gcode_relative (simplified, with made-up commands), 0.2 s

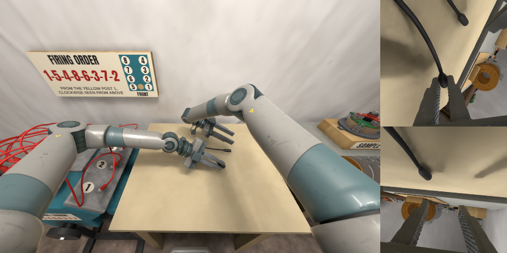R 639 -226 70, -27 -89 -37, 96 -29 0, 56. L 481 -140 53, -10 -87 -49, 50 -47 73, 14. Base. Head 0 40. Camera 142 1 573, 76 0 -65, 0 -100 0

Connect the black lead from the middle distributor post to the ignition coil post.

T1 G91 G1 X-13.7 Y7.9 Z-0.7 A1.7 B-0.2 C-2.2 S55.9
T2 G91 G1 X0.0 Y0.0 Z0.0 A0.0 B0.0 C0.0 S0.0
